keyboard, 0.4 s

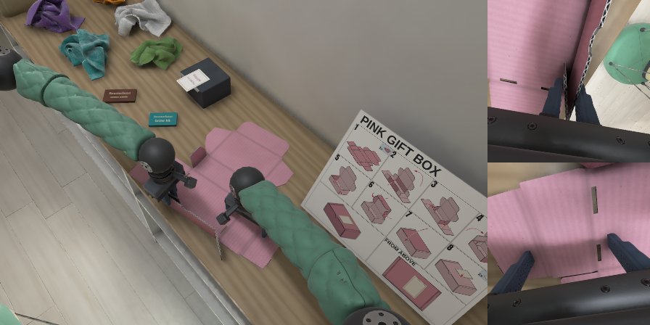R 9 1022 509, 1 100 1, -82 0 58, 110. L -215 985 569, 0 100 0, -59 0 -81, 19. Base. Camera 1037, 0 82 58, 100 0 0

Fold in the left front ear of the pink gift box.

L> a15 w28 e1 z26
